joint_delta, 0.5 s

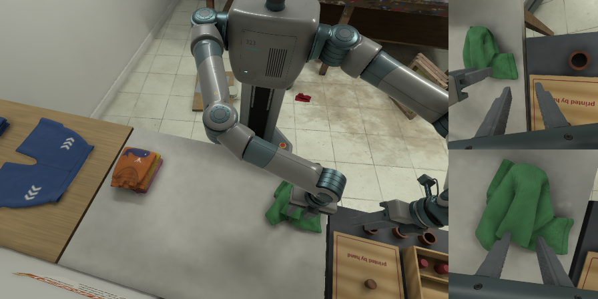R joints 84 -18 -89 57 -98 92 -105, 591 228 54, 0 -6 -100, 0 100 -6, 46. L joints 76 63 -66 91 -77 92 -146, 605 399 144, 0 -37 -93, -10 93 -37, 43. Torso joints 647. Base. Camera 882 56 875, -50 -15 -85, -25 97 -2

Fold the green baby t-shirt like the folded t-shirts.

R485501490496492485497500 B500500500
